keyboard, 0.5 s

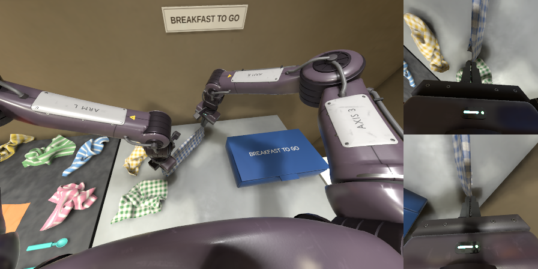R 10 536 488, -19 97 14, -78 -24 58, 2. L -166 535 250, -19 97 14, 78 24 -58, 2. Base. Head -8 52. Camera 666, 0 79 61, 100 0 0

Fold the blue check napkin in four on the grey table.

R> d26 f34 s19 k2 l4 x2 L> d26 f34 s19 k3 l4 x2
